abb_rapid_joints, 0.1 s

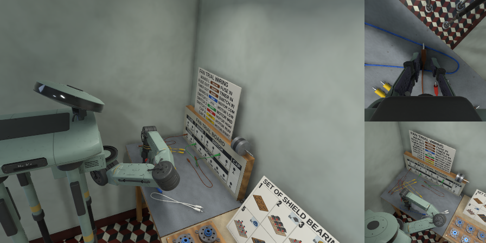R joints 56 108 -70 142 -58 92 50, 459 76 25, -9 -8 -99, -62 78 0, 26. Torso joints 529. Base. Camera 186 -874 867, 40 79 -46, 90 -42 7
MoveAbsJ [56.3,107.7,-69.9,142.3,-58.3,92.4,50.0], vmax, fine, tool0;
g_MoveTo 25.7;
Set_torso [528.6];
Set_base [0.0,0.0,0.0];

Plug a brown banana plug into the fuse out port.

MoveAbsJ [56.3,107.5,-70.5,142.8,-59.0,91.8,50.3], vmax, fine, tool0;
